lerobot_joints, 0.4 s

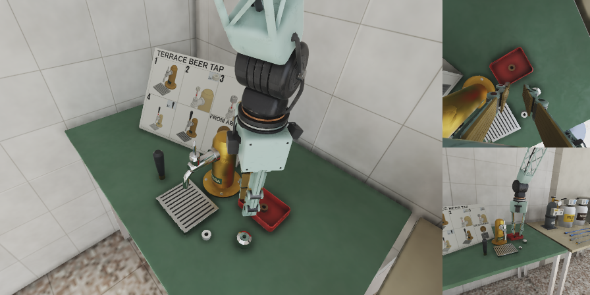R joints -10 50 97 -1 32 -133, 841 147 82, 2 0 -100, -59 -81 -1, 38. Torso joints 161. Camera 537 -64 558, 53 55 -65, 75 -66 4
{"j1.pos": -10.4, "j2.pos": 50.1, "j3.pos": 97.2, "j4.pos": -0.5, "j5.pos": 31.8, "j6.pos": -132.9, "grip.pos": 22, "t1.pos": 161.1}

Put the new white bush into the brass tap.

{"j1.pos": -13.2, "j2.pos": 47.4, "j3.pos": 108.2, "j4.pos": -0.2, "j5.pos": 24.4, "j6.pos": -98.1, "grip.pos": 22, "t1.pos": 161.0}
